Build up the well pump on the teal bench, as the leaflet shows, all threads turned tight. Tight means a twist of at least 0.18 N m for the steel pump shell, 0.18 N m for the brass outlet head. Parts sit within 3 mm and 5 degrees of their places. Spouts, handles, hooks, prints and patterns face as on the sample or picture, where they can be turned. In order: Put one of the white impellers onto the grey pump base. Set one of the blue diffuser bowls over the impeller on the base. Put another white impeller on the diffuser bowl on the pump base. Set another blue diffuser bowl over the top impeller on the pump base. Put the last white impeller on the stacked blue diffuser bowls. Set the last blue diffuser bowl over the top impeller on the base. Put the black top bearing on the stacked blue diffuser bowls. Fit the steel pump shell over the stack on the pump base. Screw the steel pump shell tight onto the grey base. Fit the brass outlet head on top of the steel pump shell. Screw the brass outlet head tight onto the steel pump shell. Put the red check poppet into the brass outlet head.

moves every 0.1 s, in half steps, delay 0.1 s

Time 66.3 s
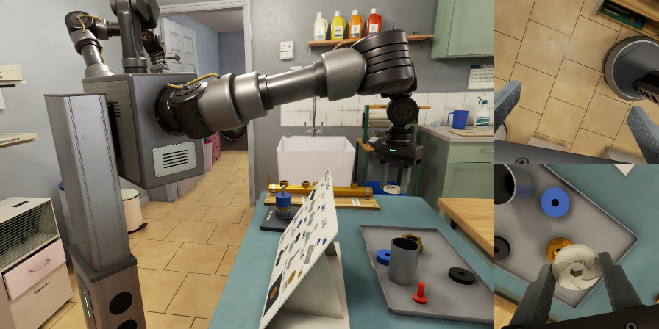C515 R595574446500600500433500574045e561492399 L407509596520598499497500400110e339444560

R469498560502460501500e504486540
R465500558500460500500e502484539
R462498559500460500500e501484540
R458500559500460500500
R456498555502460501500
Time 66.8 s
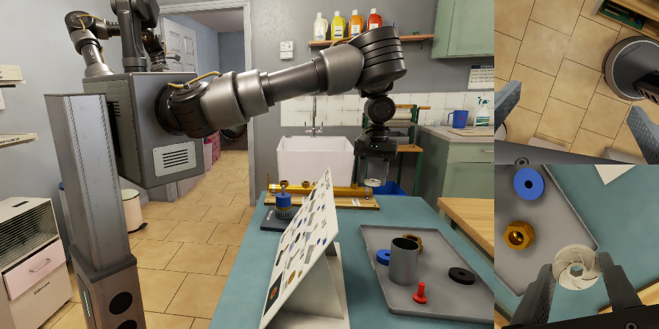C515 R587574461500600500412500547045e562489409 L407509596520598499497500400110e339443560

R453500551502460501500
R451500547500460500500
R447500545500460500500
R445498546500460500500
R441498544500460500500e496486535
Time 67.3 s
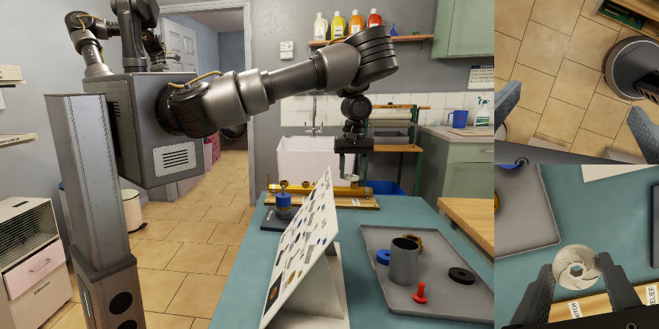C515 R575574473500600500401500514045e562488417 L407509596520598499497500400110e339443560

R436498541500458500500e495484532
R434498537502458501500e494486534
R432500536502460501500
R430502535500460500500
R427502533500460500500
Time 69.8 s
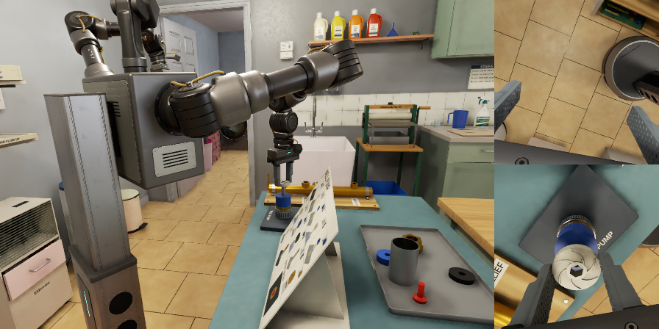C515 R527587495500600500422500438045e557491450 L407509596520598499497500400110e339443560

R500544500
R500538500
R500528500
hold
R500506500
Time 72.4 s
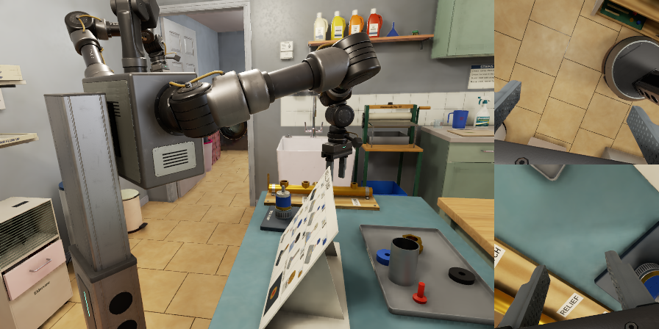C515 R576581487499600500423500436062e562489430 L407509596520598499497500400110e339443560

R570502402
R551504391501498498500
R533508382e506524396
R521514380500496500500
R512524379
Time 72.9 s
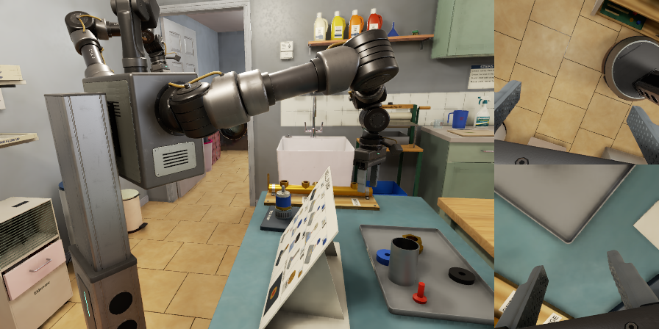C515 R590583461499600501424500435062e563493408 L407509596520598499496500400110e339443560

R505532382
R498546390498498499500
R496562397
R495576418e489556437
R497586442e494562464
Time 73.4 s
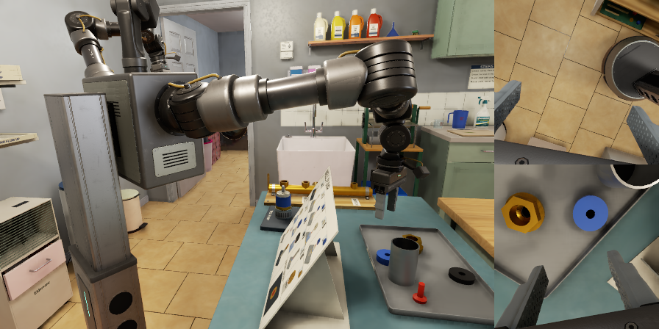C515 R591594434500600500426500433062e560502386 L407509596520598499497500400110e339443560

R498582468e499552483
R500562488e502536497
R501534498e502524501
Re501510503
hold
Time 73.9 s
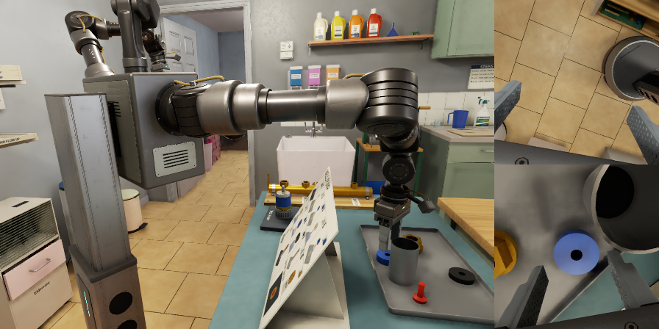C515 R591609428499600500426500433062e560511385 L407509596520598499497500400110e339444560

hold
hold
hold
R499510502500500500497
R499520502
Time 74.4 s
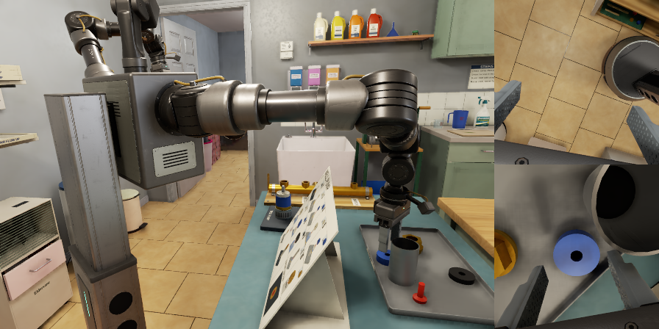C515 R591609428500600500426500433062e560511385 L407509596520598499497500400110e339443560

R497528501
R500528500
R500530500
R500530500
R499528502
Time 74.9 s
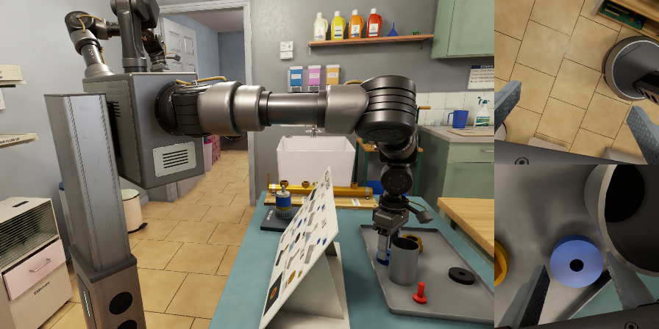C515 R591617428499600500426500433059e561514387 L407509596520598499497500400110e339443560

R500522500
R500512500
hold
hold
R498500499
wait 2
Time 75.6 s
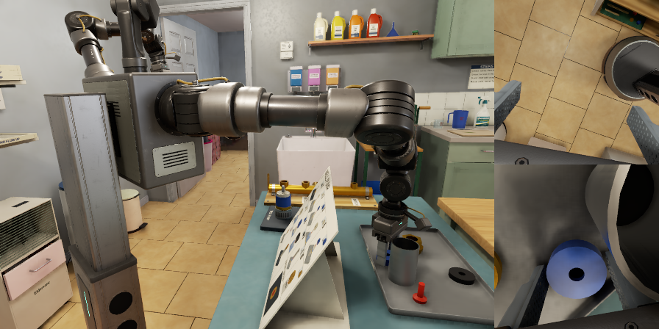C515 R591620429500600500426500433059e561515388 L407509596520598499497500400110e339443560

R500500500500500500490
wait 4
R500500500500500500495
hold
hold
R500486500
R500468500
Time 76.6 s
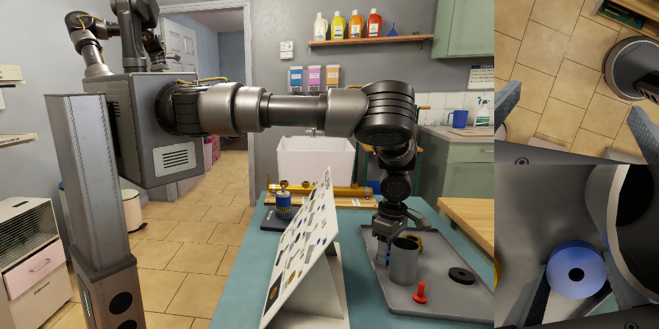C515 R591619428500600500426500433054e561515387 L407509596520598499497500400110e339443560

R501438503
R500414507
R499394521
R501388533500500500500e500452504
R502392555500498500500e506446529
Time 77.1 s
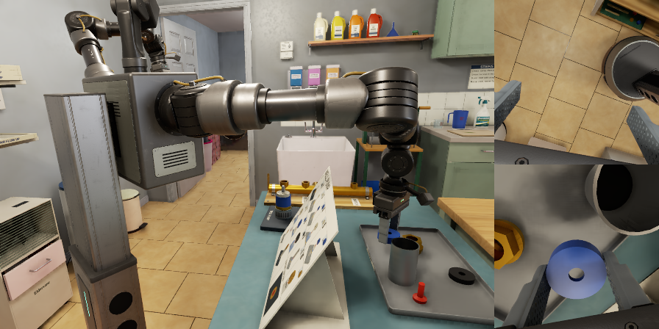C515 R591598432500600501426500433054e560507384 L407509596520598499497500400110e339443560

R502402571500494500500e510442550
R502418587499490502500e513440573
R502430599500488500500e513446587
R498446608498486499500e512456598
R492458614500486500500e508468603
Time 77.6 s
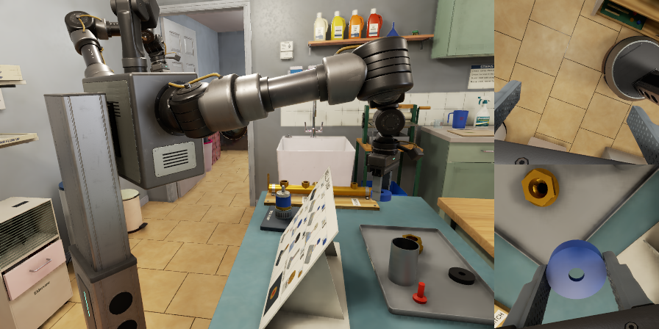C515 R591578453500600500431500427054e562493402 L407509596520598499497500400110e339443560

R483472618500484500500e503470604
R473482616500484500500e497470603
R456490613501484498500e492472595
R440496604501484498500
R421498590502484501500
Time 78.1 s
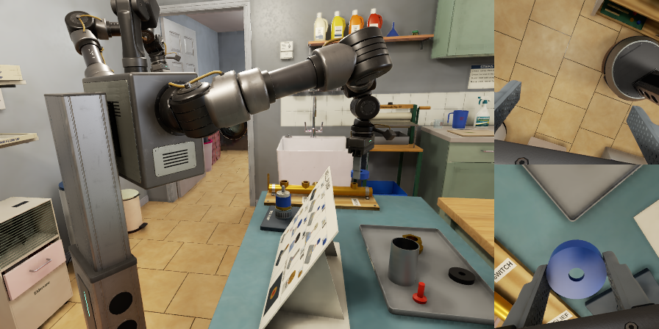C515 R583574481501600500442500419054e562487426 L407509596520598499497500400110e339443560

R405500574502484501500
R393500555500484500500
R386502539500484500500
R381504524499484502500e491492530
R379506516501486503500e490494532
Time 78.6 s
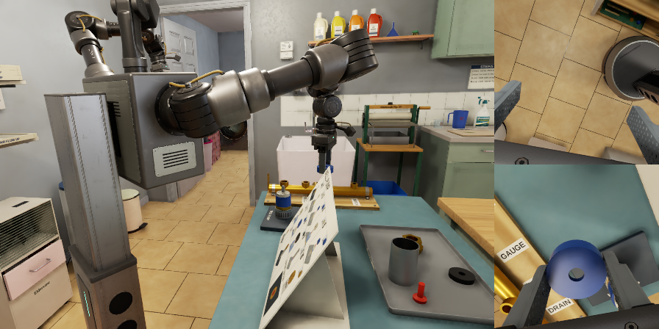C515 R557575494501600500453501412054e560486436 L407509596520598499497500400110e339443560

R378510509501486503500e489494533
R380514505502488501500
R392526501500492500500
R409534500
R444540499499498502500
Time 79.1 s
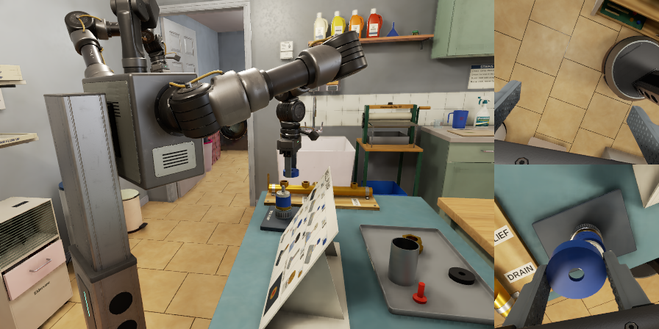C515 R529579495501600500461501408054e557487447 L407509596520598499497500400110e339444560

R479534499
R498522499
hold
hold
hold
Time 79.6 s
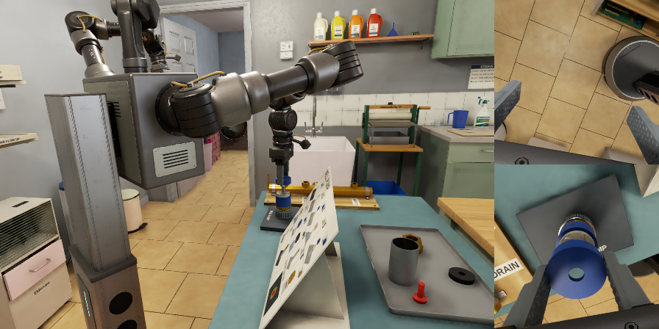C515 R527584495500600500461500408054e557490449 L407509596520598499497500400110e339444560

hold
R500500500
hold
R501504498
R501512498499500502500
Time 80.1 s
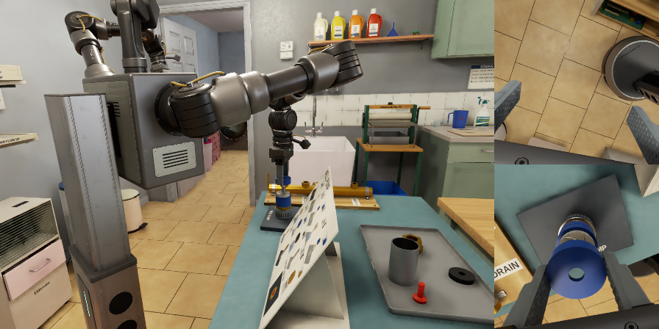C515 R527584495500600500461500408054e557491449 L407509596520598499497500400110e339444560

R498520499
R498526499
R500532500
R503540499
R501540498
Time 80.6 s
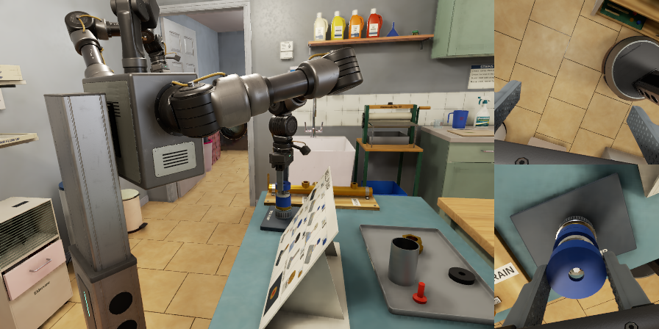C515 R527591495499600499461499408054e558496450 L407509596520598499497500400110e339444560

R500532500
R500518500
R500508500
hold
hold
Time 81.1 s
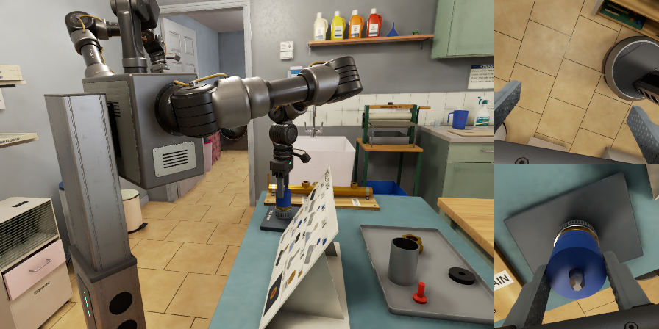C515 R527596495500600500461500408054e558500451 L407509596520598499497500400110e339444560

hold
R500502500500500500513
hold
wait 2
R500498500
R500486500
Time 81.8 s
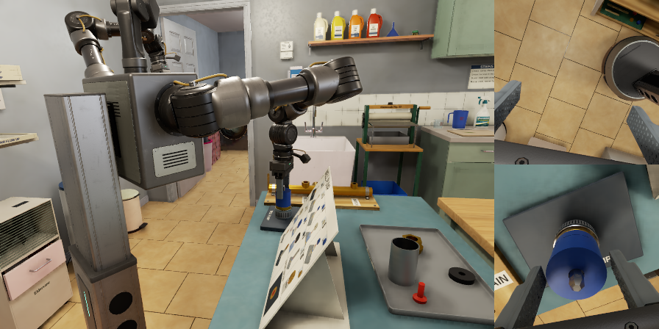C515 R527596495500600500461500408067e558500451 L407509596520598499497500400110e339444560

R503470499e496470495
R524452495
R549440492
R580446487500498500500
R603460484500494500500
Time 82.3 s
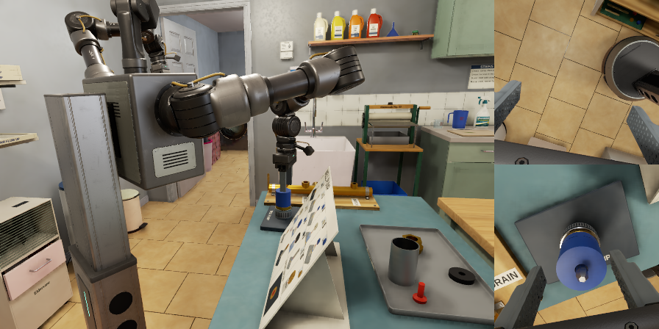C515 R533586494500600500461500408067e559491444 L407509596520598499497500400110e339444560

R616478478500492500500
R619486476500492500500
R619492473500492500500e508494456
R616494469500492500497
R615496464501492498500
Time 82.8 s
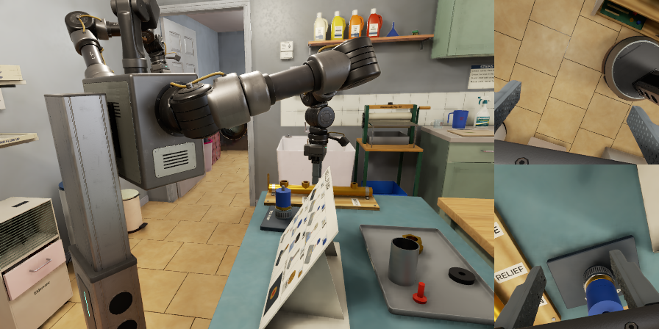C515 R561581489499600500467499405067e562490431 L407509596520598499497500400110e339444560

R613500458501490498500
R611500450499490497500
R607502442499490497500
R600500434501490498500e503500476
R595500426500490500500
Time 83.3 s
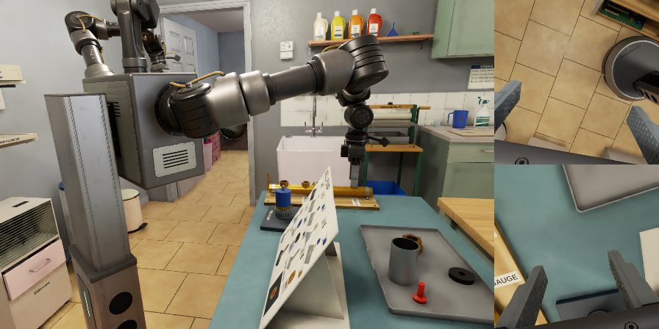C515 R588581477499600500475500403064e563491424 L407509596520598499497500400110e339444560

R588498420501490498497
R583500412499490497497e506518466
R576500403499490497500
R568502398500490500500
R558502395500490500500
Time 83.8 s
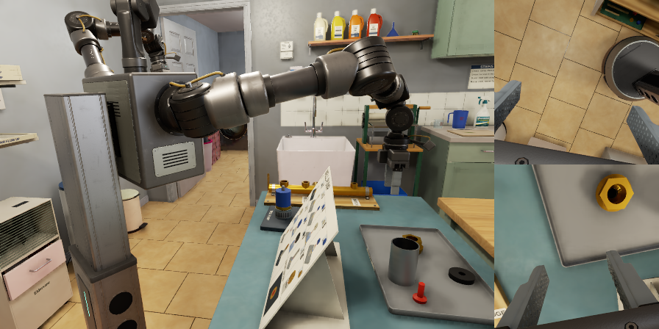C515 R608581456500600500483500401061e564494417 L407509596520598499497500400110e339443560

R553504392500490500500
R547508390498490499500e502524462
R542516390498492499500e503532467
R541528389498492499500e504538474
R537538392500492500500e504542481
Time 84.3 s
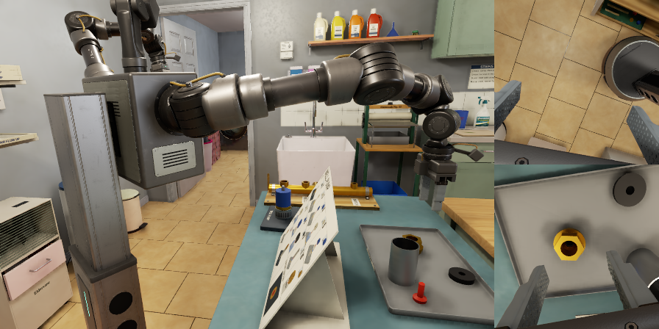C515 R621584429500600500491500400061e564500409 L407509596520598499497500400110e339443560

R531556402500494500500e507558492
R525572415500496500500e506572506
R519586441e502582520
R512588465e500582523
R505570487e499564521
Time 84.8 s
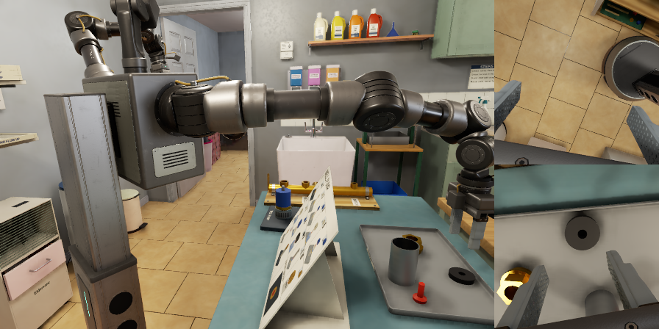C515 R627600409499600500495500400061e565517411 L407509596520598499497500400110e339444560

R501548494499500497500e497544510
R502522501e498518503
hold
hold
hold
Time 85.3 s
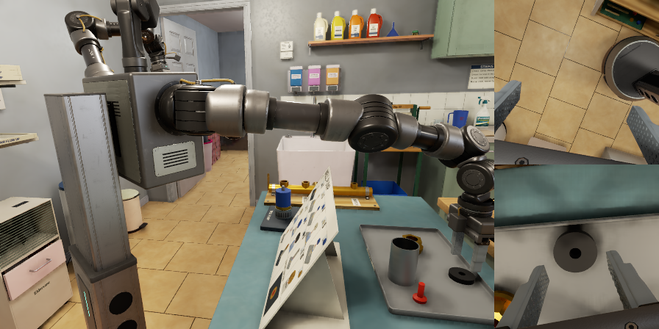C515 R627609408500600500495500400061e565523412 L407509596520598499497500400110e339443560

hold
R499510502
R499522502
R499540502
R499548502
R499544502
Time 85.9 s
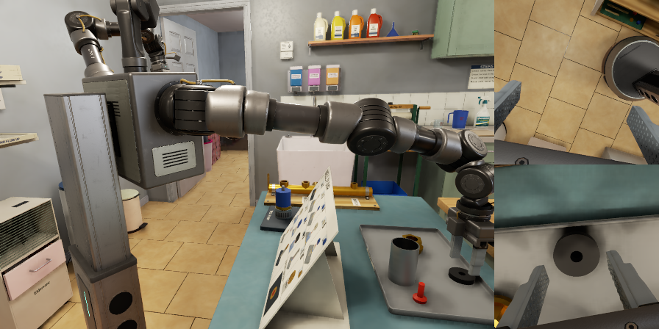C515 R627614408500600500495500400061e564528414 L407509596520598499497500400110e339443560

R500534500
R501518498
hold
hold
hold
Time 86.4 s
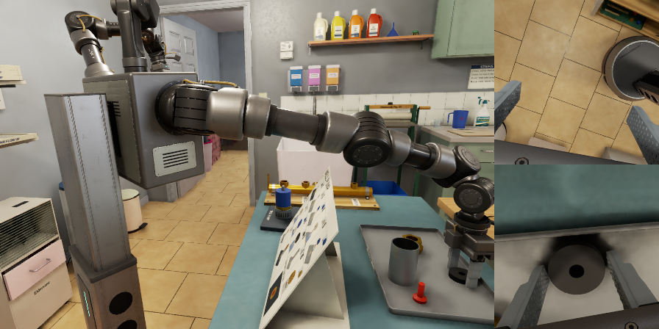C515 R627620408500600500495500400061e564532415 L407509596520598499497500400110e339443560

R500500500500500500487
hold
R500500500
hold
hold
hold
R500498500500500500495
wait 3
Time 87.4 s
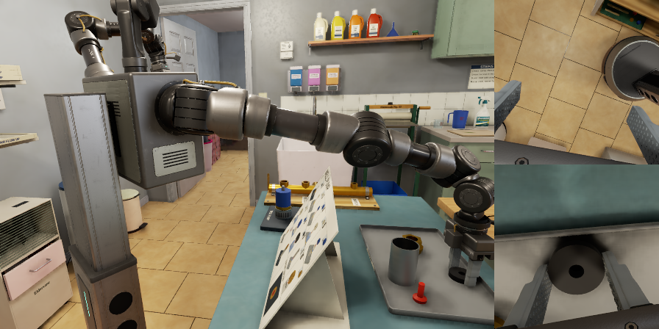C515 R627620408500600500495500400052e564532415 L407509596520598499497500400110e339443560

R500486500
R500470500
R499438502
R497414505
R492390514
R486384524499498502500
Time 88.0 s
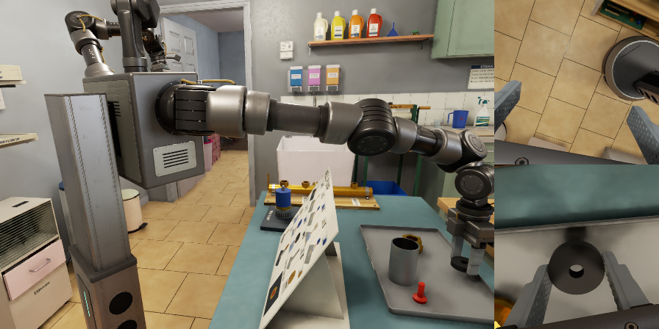C515 R628607409500600500495500400052e565518410 L407509596520598499497500400110e339443560

R476386540499488502500
R470396554499478502500
R464412567502466501500
R458428578502462501500
R455450583499458502500
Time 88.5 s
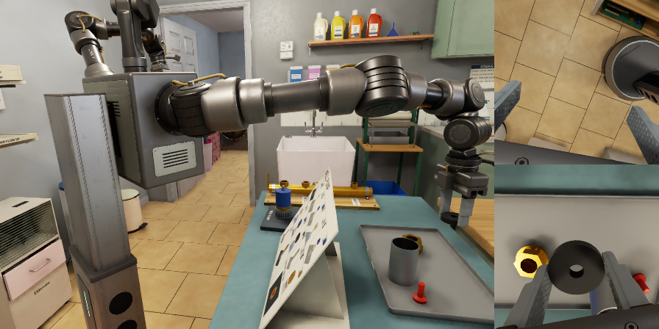C515 R621581421500600500512500401052e564500402 L407509596520598499497500400110e339443560

R453464586499458502500
R453478583499458502500e494468510
R449486581502458501500e496468511
R447492578502458501500
R446496575502460501500
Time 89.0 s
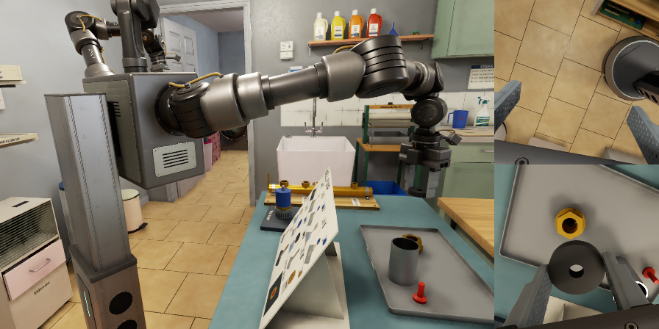C515 R609574441500600499546499411052e563492405 L407509596520598499497500400110e339443560

R446500570502460501500
R446500568500458500500
R445500565500458500500
R440500565500458500500
R439500559501460503500
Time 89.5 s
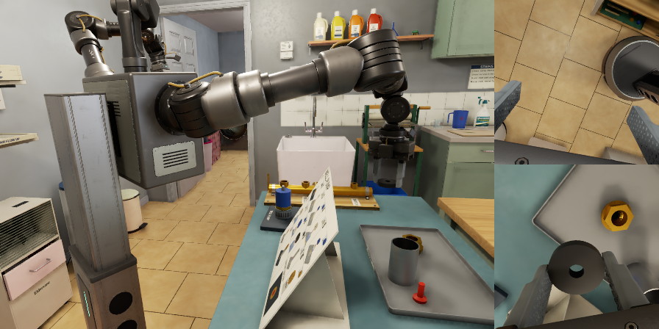C515 R596574458501600500574499433052e563490410 L407509596520598499497500400110e339443560

R436500557501458503500e497484528
R433500553501458503500
R432498552500458500500
R428498550500460500500
R425498548500460500500
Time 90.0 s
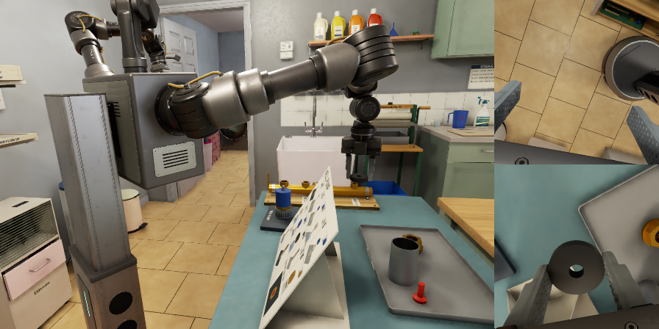C515 R580574472500600499593500463052e562487417 L407509596520598499497500400110e339443560

R422500544502458501500
R420498545502458501500
R417500541501460503500
R413500541499458502500
R409502539500458500500e491488550
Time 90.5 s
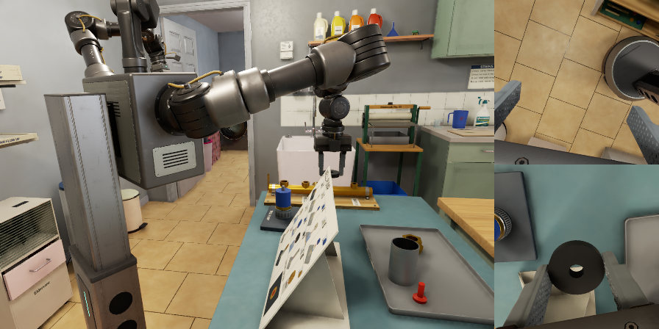C515 R560574483500600500600500497052e561486426 L407509596520598499497500400110e339443560

R403504538500458500500e488486556
R396508538502458501500e485490563
R394514537499462502500e483496571
R402526535499470502500
R416536527499480502500
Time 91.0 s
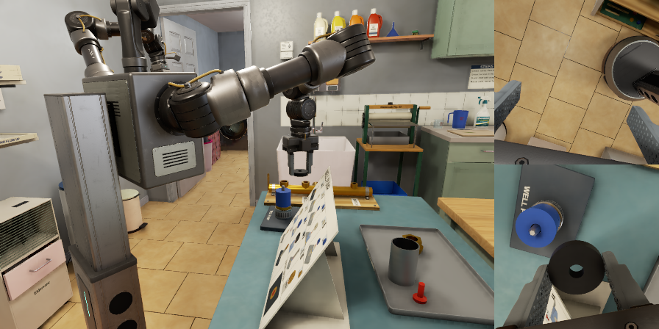C515 R535576492500600500595500532052e557484443 L407509596520598499497500400110e339444560

R449540516
R480536507502498501500
R498522499
hold
R501500498
